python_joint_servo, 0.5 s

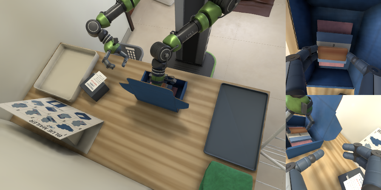R joints 29 -4 92 53 -102 -27, 516 -222 171, 76 58 -31, 64 -55 54, 42, tips 0 -30 129, 12 28 130, -12 29 130. L joints -32 8 80 -24 -55 -140, 518 -3 64, 0 0 -100, 100 0 0, 69, tips 0 41 142, 12 -46 146, -12 -45 146. Torso joints 761. Base. Camera 850 205 884, -30 -31 -90, -38 90 -19
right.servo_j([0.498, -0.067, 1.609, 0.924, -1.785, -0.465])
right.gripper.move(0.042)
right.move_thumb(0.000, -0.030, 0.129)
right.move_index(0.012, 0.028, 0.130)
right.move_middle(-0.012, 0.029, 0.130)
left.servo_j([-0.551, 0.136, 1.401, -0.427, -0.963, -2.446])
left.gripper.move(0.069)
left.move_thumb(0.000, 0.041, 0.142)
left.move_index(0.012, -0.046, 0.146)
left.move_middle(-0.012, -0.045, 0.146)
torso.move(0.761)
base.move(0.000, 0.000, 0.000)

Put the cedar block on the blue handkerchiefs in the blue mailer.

right.servo_j([0.498, -0.067, 1.607, 0.924, -1.785, -0.466])
right.move_index(0.012, 0.029, 0.130)
right.move_middle(-0.012, 0.030, 0.130)
left.servo_j([-0.551, 0.143, 1.348, -0.441, -0.919, -2.421])
left.gripper.move(0.054)
left.move_thumb(0.000, 0.027, 0.140)
left.move_index(0.012, -0.032, 0.145)
left.move_middle(-0.012, -0.032, 0.145)
